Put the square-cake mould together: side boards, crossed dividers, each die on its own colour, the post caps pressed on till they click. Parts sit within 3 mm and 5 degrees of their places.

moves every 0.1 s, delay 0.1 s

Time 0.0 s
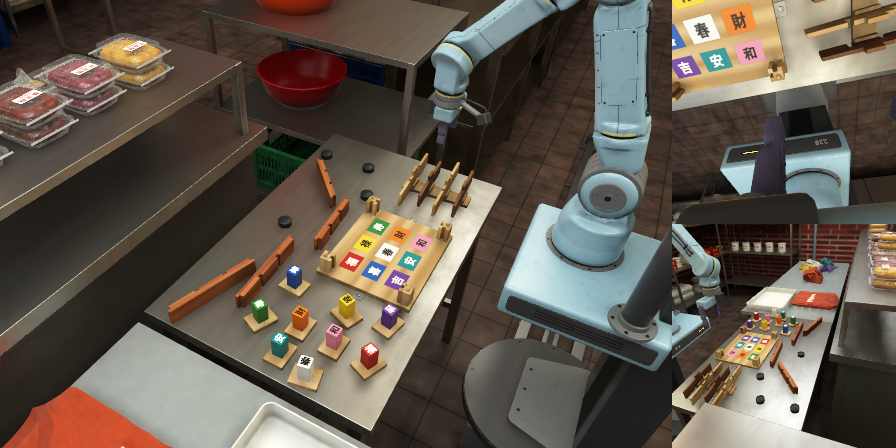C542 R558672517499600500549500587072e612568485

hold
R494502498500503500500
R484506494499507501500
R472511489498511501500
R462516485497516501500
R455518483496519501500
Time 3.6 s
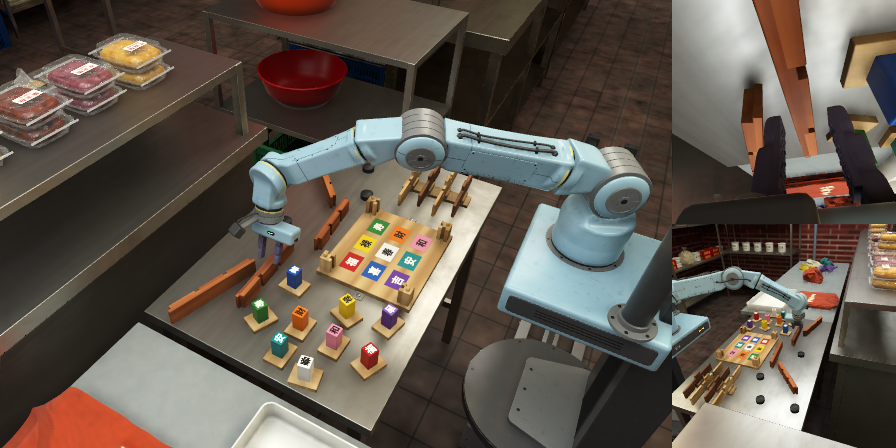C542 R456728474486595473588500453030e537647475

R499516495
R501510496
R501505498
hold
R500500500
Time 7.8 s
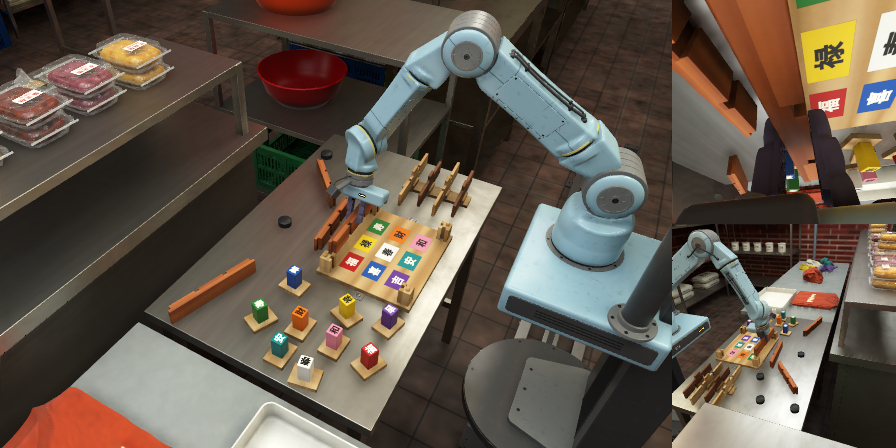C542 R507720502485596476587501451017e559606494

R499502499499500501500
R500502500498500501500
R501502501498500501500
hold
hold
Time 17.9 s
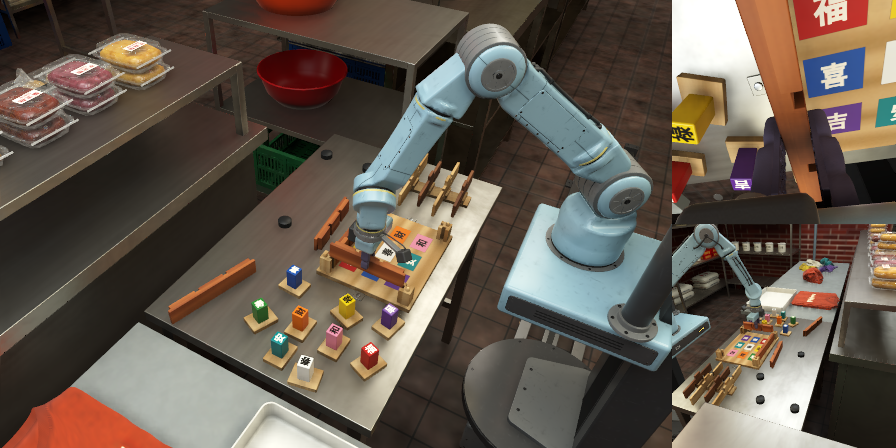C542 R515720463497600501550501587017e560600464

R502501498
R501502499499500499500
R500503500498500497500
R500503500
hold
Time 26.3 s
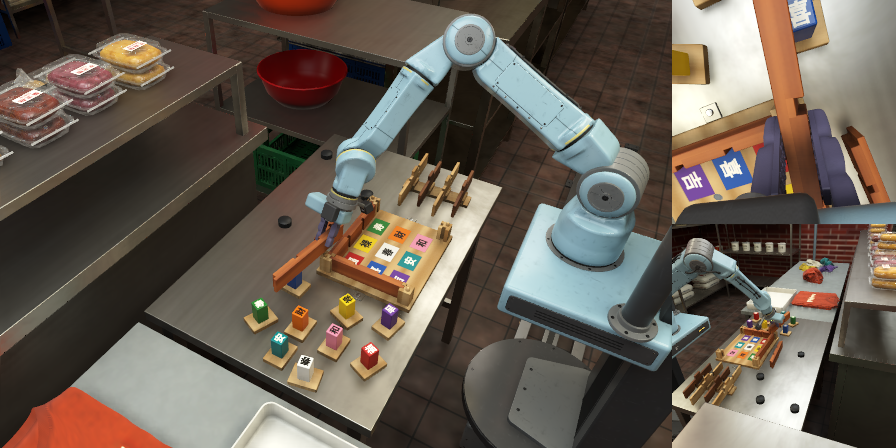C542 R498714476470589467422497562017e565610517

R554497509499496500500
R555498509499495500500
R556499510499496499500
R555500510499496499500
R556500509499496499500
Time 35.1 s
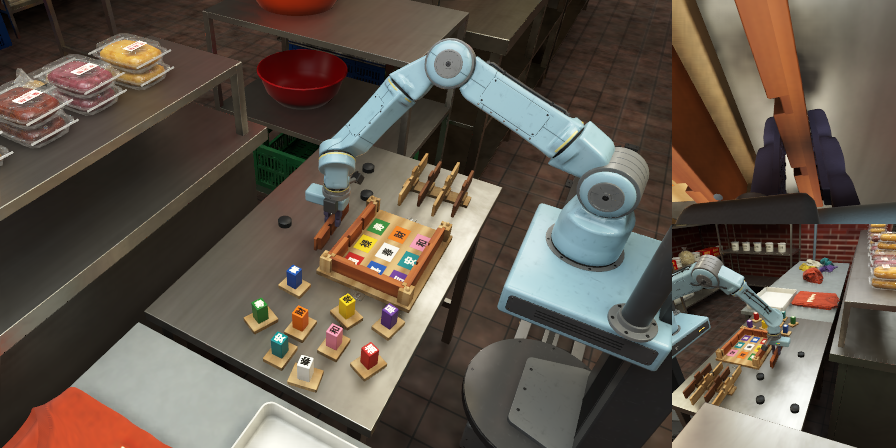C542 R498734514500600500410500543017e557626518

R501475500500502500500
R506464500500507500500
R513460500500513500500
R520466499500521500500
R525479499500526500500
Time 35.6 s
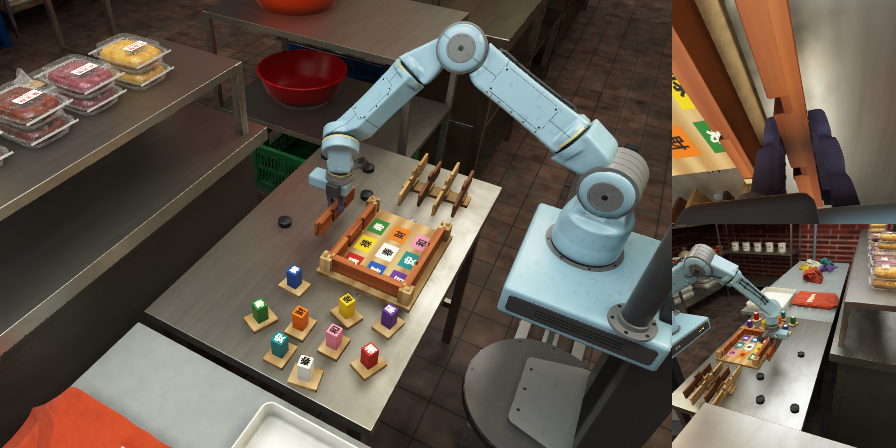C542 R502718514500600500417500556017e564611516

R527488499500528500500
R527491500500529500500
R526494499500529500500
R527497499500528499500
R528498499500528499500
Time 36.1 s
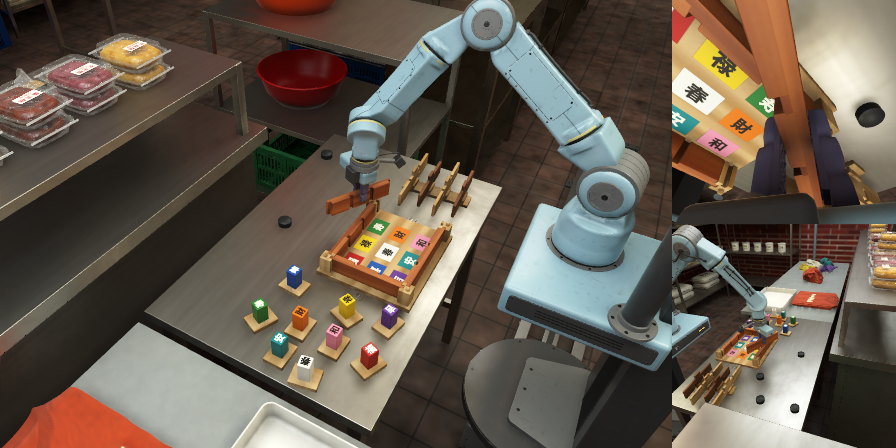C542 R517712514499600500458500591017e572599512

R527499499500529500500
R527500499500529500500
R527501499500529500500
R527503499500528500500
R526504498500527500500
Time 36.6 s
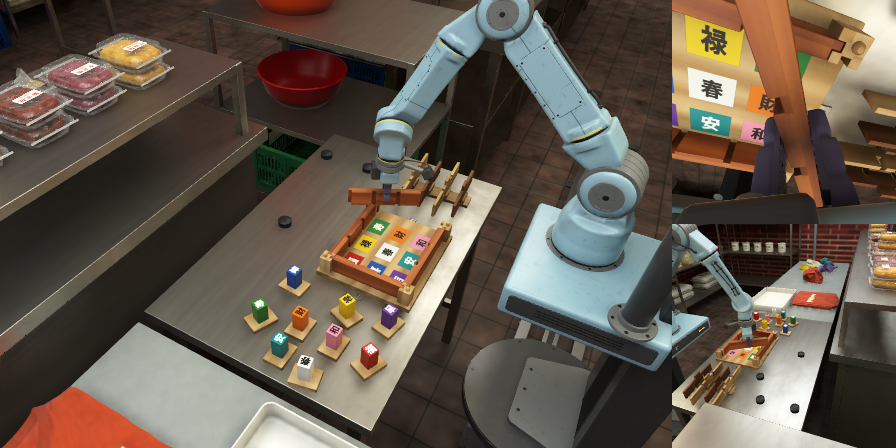C542 R532713514499600500511500599017e576592506

R523504499500524499500
R519505499500521499500
R513505500500515500500
R509505500500509500500
R505503500500504500500
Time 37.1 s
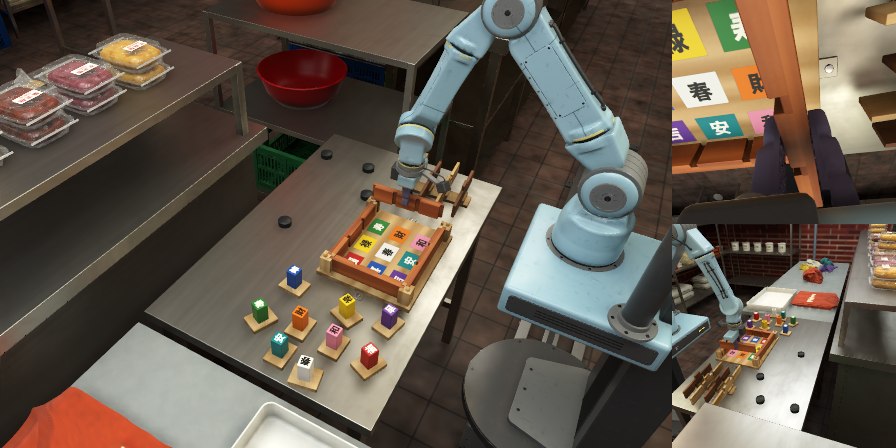C542 R542715514499600500547501588017e577591504

hold
R500500500
R500500500500500500500
hold
R499503501501500501500
R498507502
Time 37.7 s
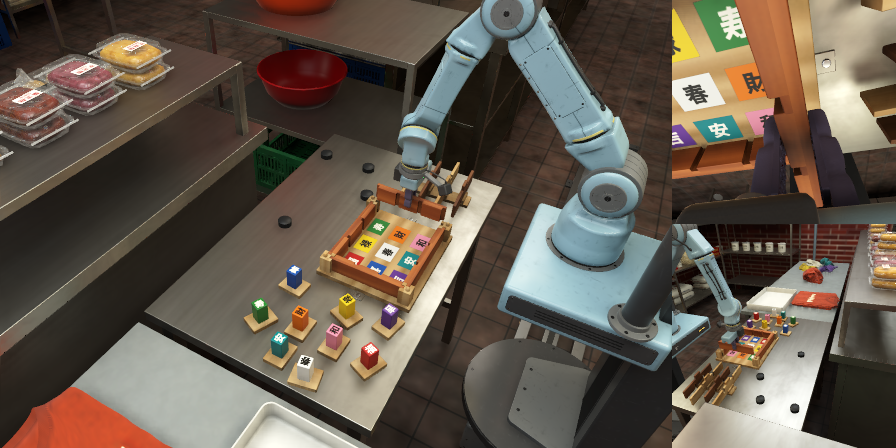C542 R543717514498600500549501587017e576591504

R499508501501500501500
R499507501501500501500
R500505500501500501500
R501504500
R503503499
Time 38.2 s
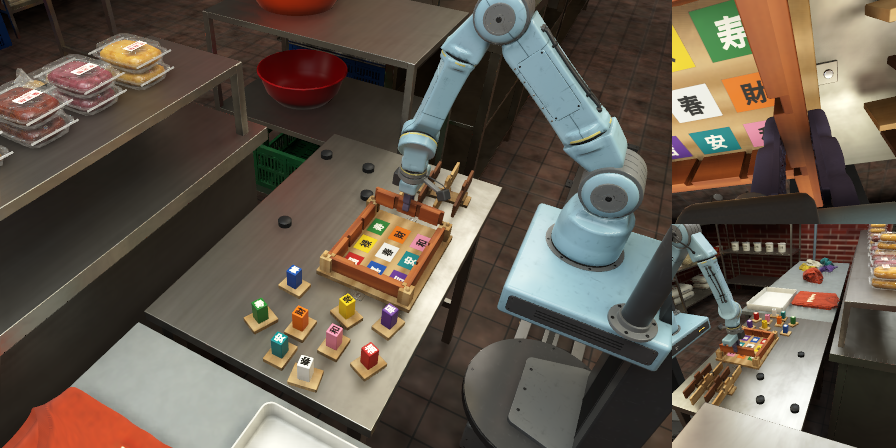C542 R543720514497600502549500587017e573594503

R503502498
R502502498500500499500
R501502499499500498500
R500502500498500498500
R499502501498500498500
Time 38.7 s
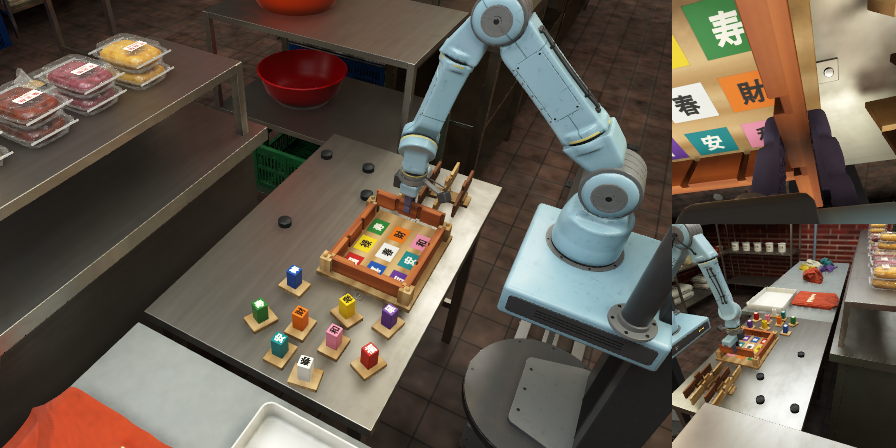C542 R543721514498600501549500587017e573595504

hold
hold
hold
R500505500
R500510500
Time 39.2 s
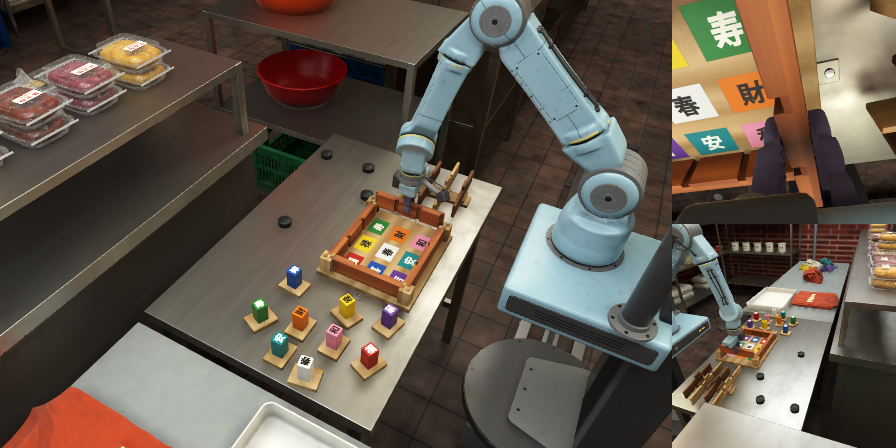C542 R543723514500600500549500587017e572596505

R500513500
R501513500
R500512500
R500510500
R500507500
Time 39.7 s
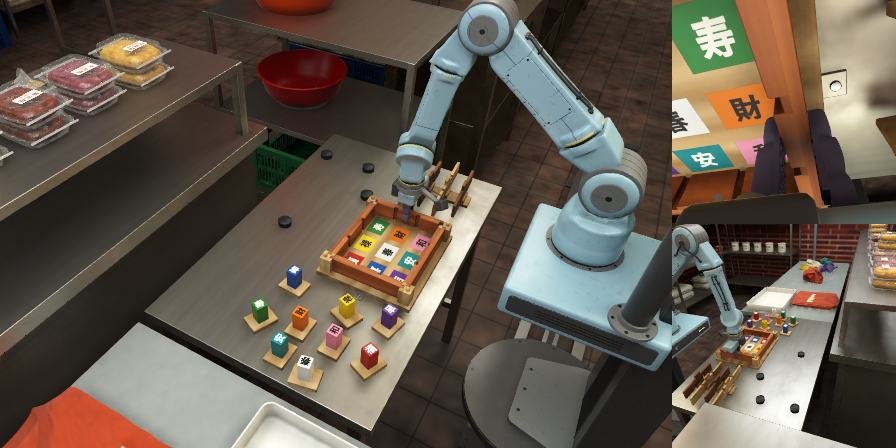C542 R543729514500600500549500587017e567601506

R500504499
R500502499
hold
hold
R500500500500500499513
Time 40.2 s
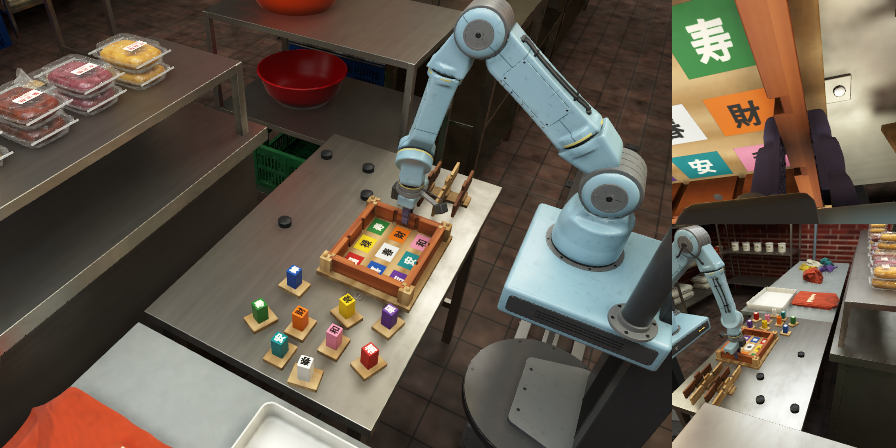C542 R543730514499600500549500587017e567602506

hold
R500500500500500500500
hold
hold
hold
R500499500
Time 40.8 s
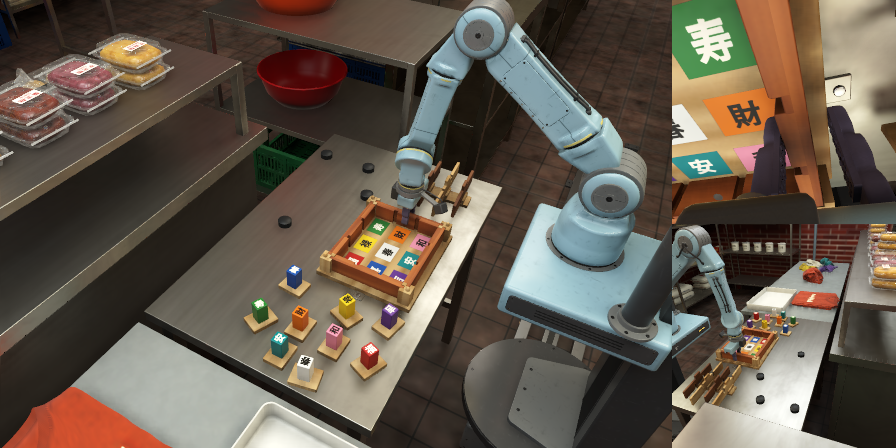C542 R543730514500600500549500587030e566602506

R500496499
R500487499
R500476500500501500500
R501465502500503500500e526474498
R504460505500506500500
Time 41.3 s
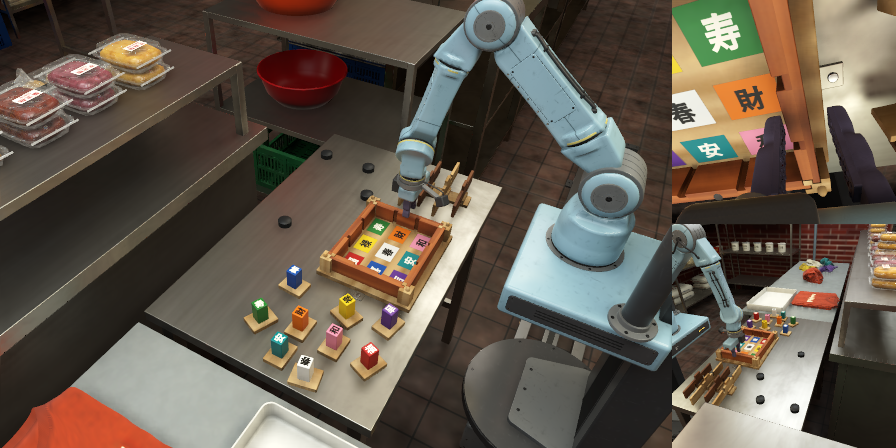C542 R543721514500600500551500586030e573594505

R510469512500515500500
R515483517500524500488
R517493520500528500500
R518495521500528500500
R518496521500528499500
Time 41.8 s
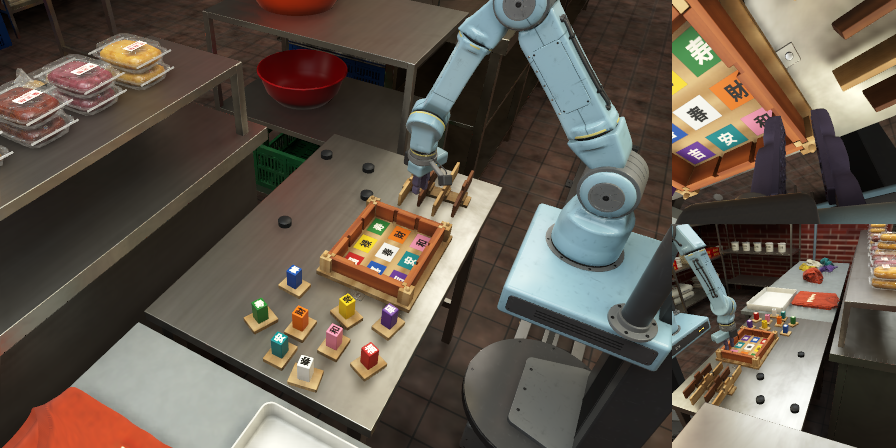C542 R551711523499600500582500558018e583587506

R518498520500528499500
R518499520500527500500
R518499520500528500500
R517500520500528500500
R517501519500527500500
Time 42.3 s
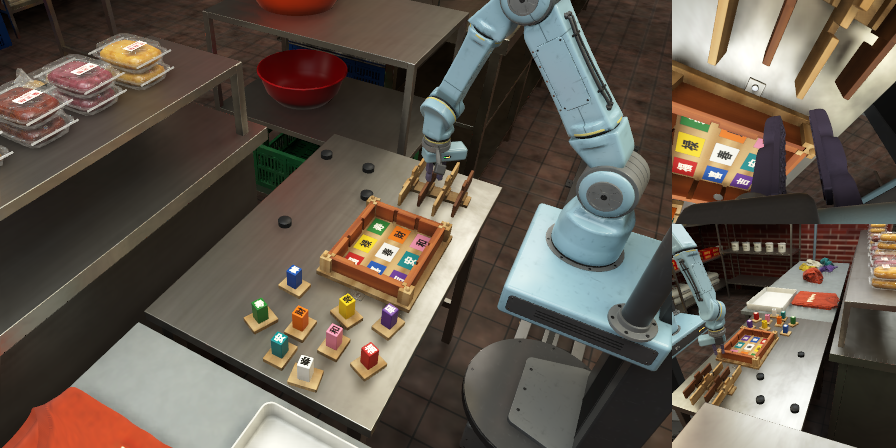C542 R561710534500600500600500508018e587586509

R518502520500527500500
R518503520500526499500
R515503517500523499500
R512504514501520500500
R509504510501514500500
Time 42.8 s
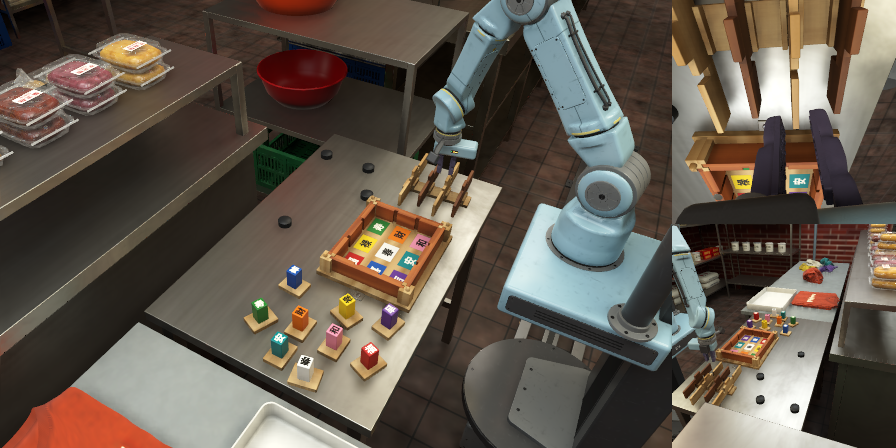C542 R570712544500600500592500460018e588587513

R506505507500509500500
hold
R501501501500501500500
R500500500
hold
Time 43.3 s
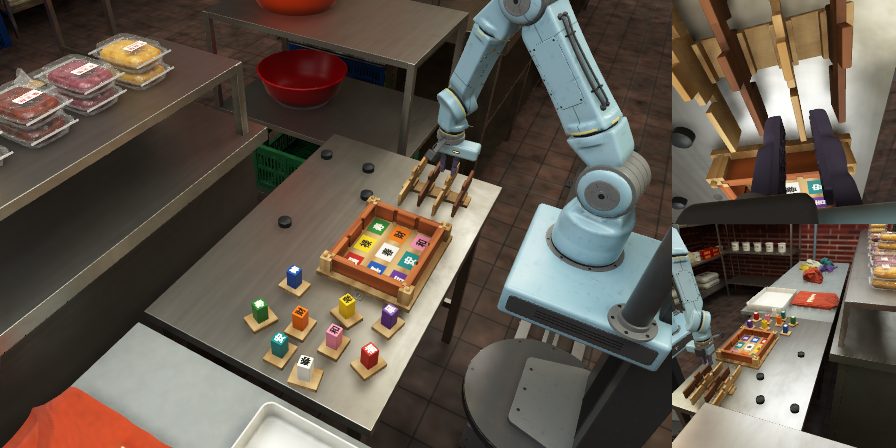C542 R571713546500600500589500455018e588588515

R500501501
R503504506
R505509512500501500500
R507516514
R507522512
R504523508
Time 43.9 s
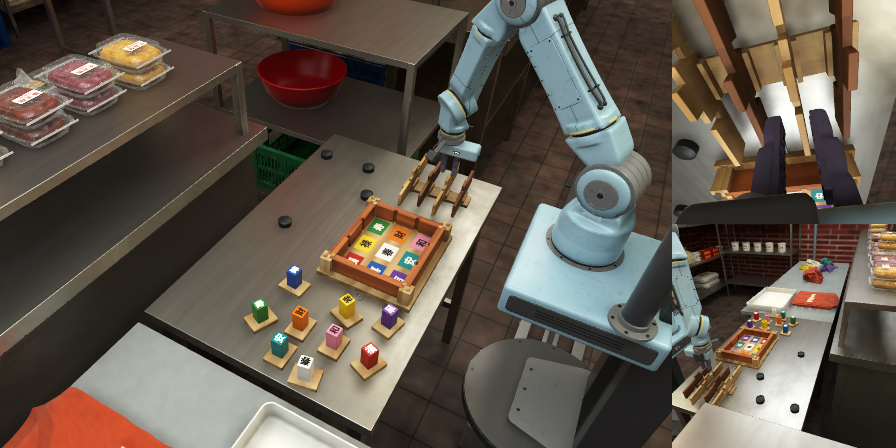C542 R573718551500600500589500454018e588593523

R502521503
R501517499
R502512498
R502506498
hold
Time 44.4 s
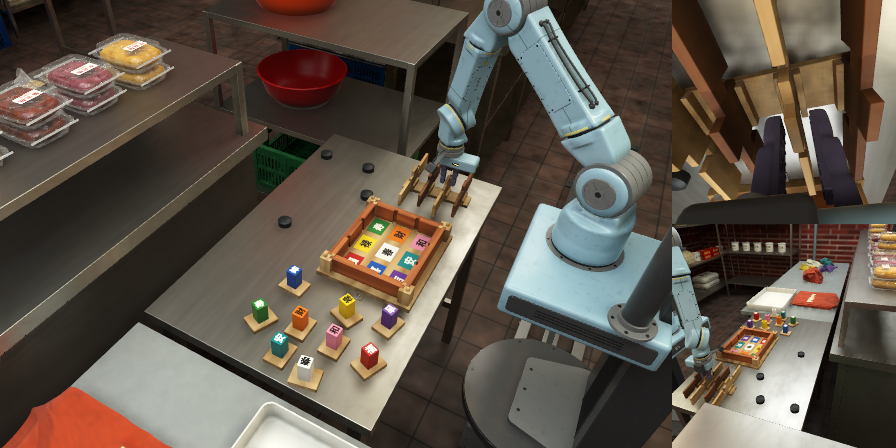C542 R574727552500600500589500454018e586599528

hold
R500499500500500500482
hold
R500500500
hold
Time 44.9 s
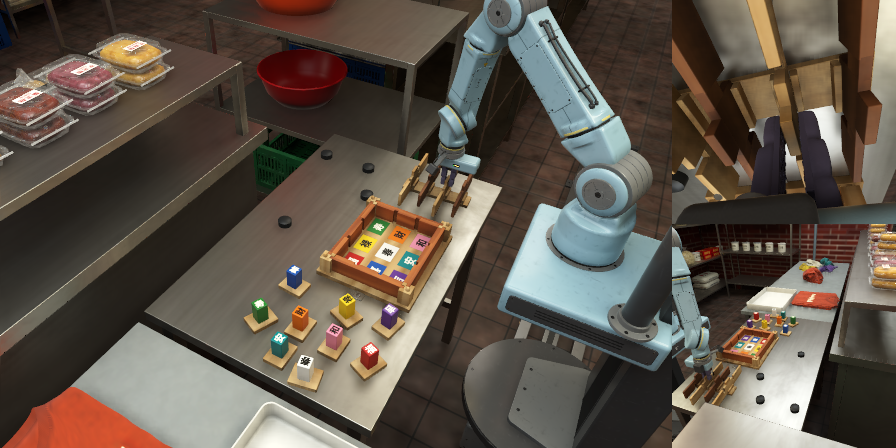C542 R574727551500600500589500454008e586599528

hold
hold
hold
hold
R500489501
R498477499
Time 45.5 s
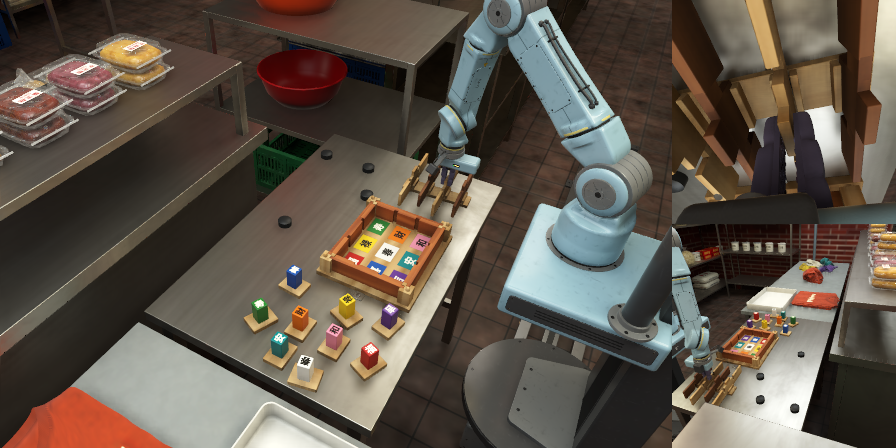C542 R574726552500600500589500454007e586598527

R493469489
R487469479
R480476468500501500500
R475485459
R472491455500501500500
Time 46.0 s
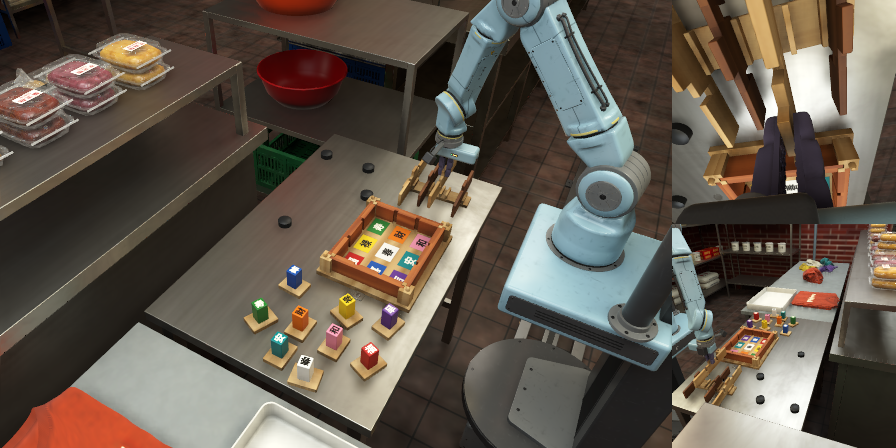C542 R566712538500600500589500454007e585587509

R472494455500501500500
R472496456500501500500
R472498455
R472499454500501500500e487500468
R472500456e488501468
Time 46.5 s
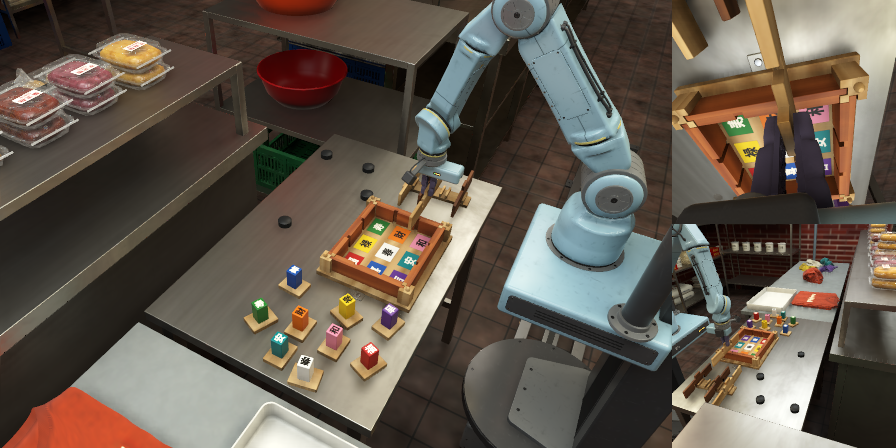C542 R551710513500600500588500452007e577585489

R472501457500501501500
R473502458
R476503462
R480504469
R486505477
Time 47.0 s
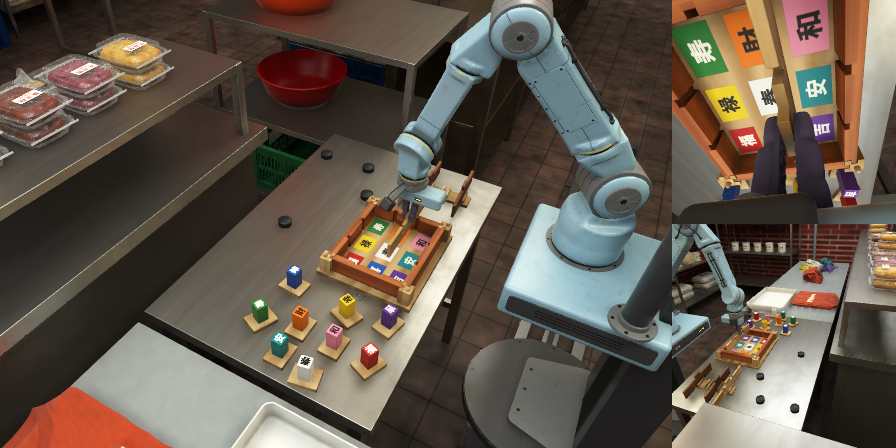C542 R537712490499600500587501451007e571588473

R491505485500501500500
R496503494
hold
hold
R500501499501499500500
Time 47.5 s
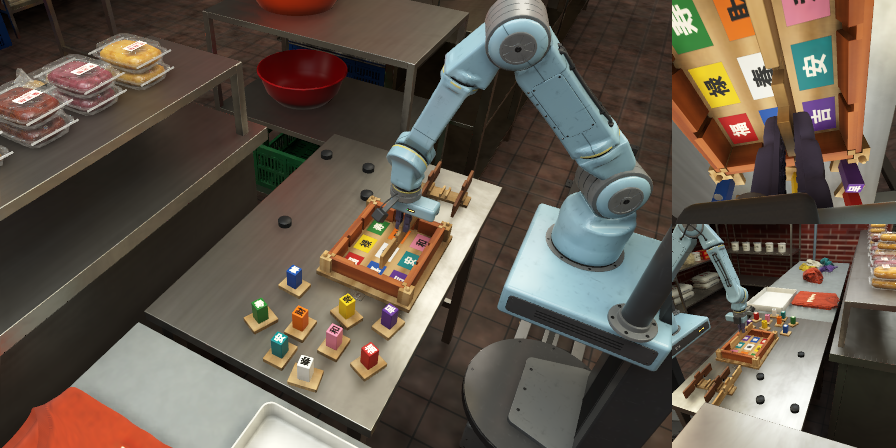C542 R536713487499600500587501450007e570590470

R499503499502499499500
R500505499
R500506500501500499500
R500505500
R499505499501500500500
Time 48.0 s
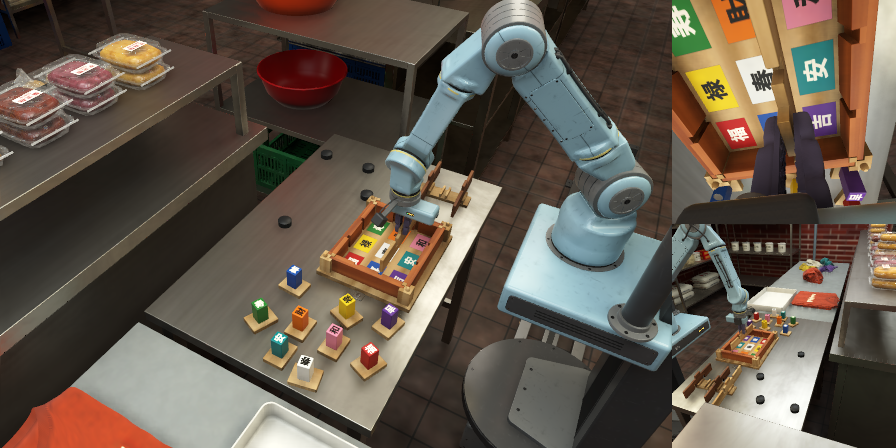C542 R535715487501600502587500451007e567592468

R499503498
R499502497
R499502498499500500500
R500502499
R501502501498500501500
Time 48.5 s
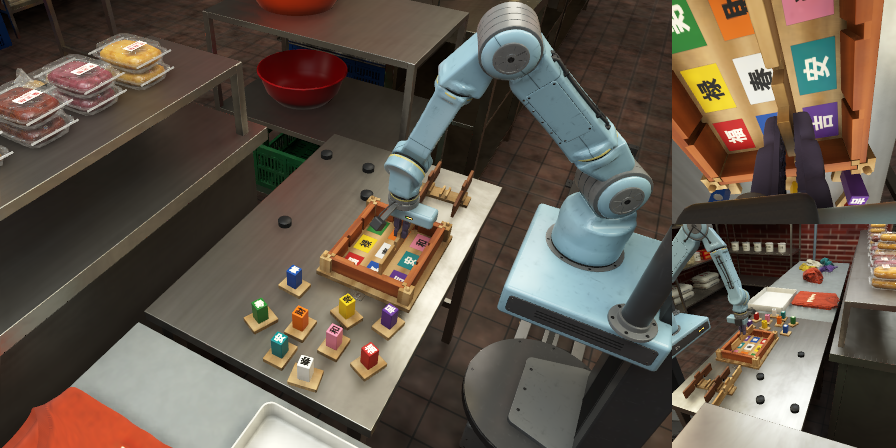C542 R535717486500600502587501451007e566593467

R501502502
R500501502499500501500
hold
hold
R501505500
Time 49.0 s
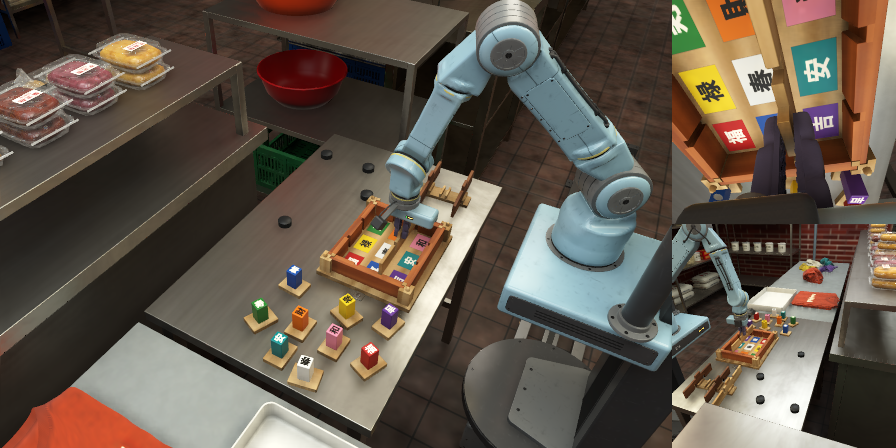C542 R535717486499600500587501451007e566592470

R501510500499500500500
R500513500
R500513500
R500512500
R500510500
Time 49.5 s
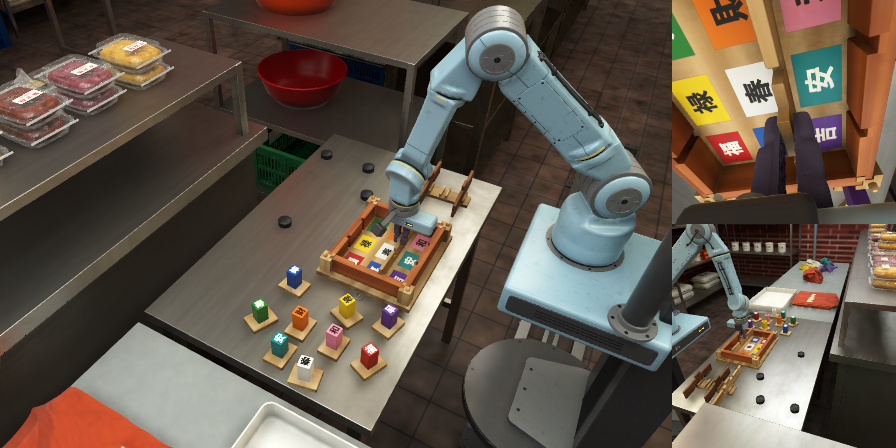C542 R535724486499600499587500451007e562597473

R500507500
R500505500
hold
hold
hold
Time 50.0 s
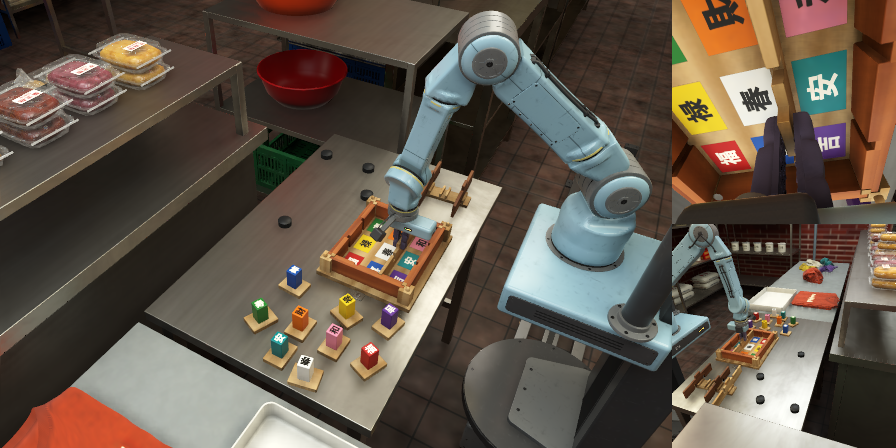C542 R535726486499600499587500451007e561599474

R500500500500500500511
hold
hold
hold
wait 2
R499498500
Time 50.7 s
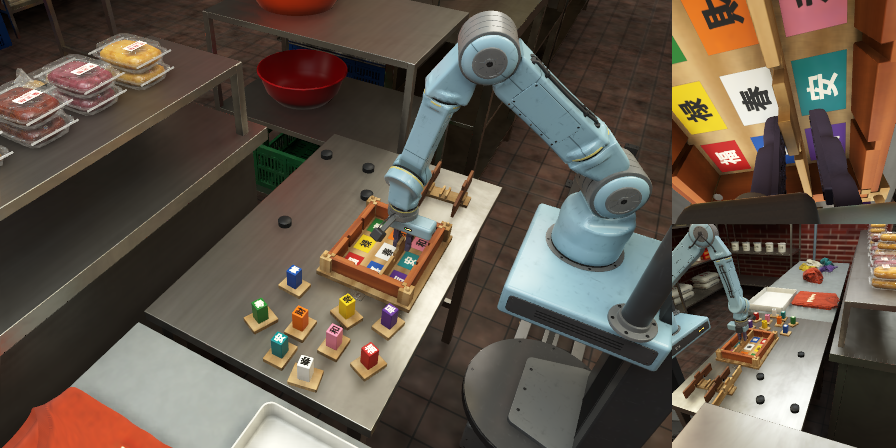C542 R535726486499600500587500451018e561599474

R499495501
R499486501
R500476501
R501465505
R502459513
